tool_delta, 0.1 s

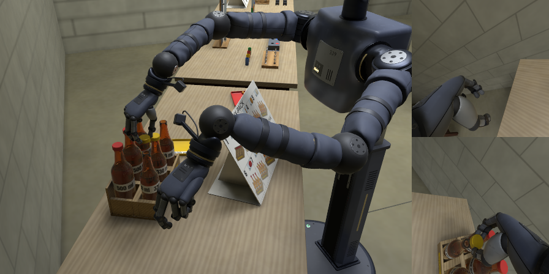R -197 611 954, 0 100 0, -79 0 -61, 25, tips 15 24 124, 24 65 125, 6 63 125, -10 43 56, -22 41 51. L -73 591 606, 0 100 0, 75 0 66, 44, tips 15 -17 125, 24 -76 126, 7 -77 125, -10 -40 66, -21 -39 59. Base. Camera 903, -1 54 84, 100 2 0

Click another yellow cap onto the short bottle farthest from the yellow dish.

R500500502500500500485t502522493i498489497m499489495r500500500l501499501 L500500500500500500501t500501500i500500500m500500500r500500499l500500500 B500500500
